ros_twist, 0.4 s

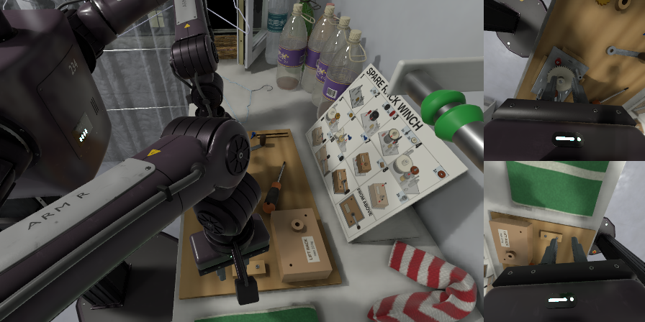R 410 -270 154, 0 0 -100, -96 -27 0, 28. L 382 55 109, 0 0 -100, 90 44 0, 29. Base. Camera 411 -460 626, 6 69 -72, 100 -9 0

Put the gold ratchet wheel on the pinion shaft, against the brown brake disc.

right_twist: {linear: {x: 0.000, y: 0.001, z: 0.000}, angular: {x: 0.00, y: 0.00, z: 0.00}}
right_gripper: {position: 0.028}
left_twist: {linear: {x: -0.023, y: 0.266, z: -0.075}, angular: {x: -0.01, y: -0.01, z: 0.75}}
left_gripper: {position: 0.029}
cmd_vel: {linear: {x: 0.000, y: 0.000}, angular: {z: 0.000}}
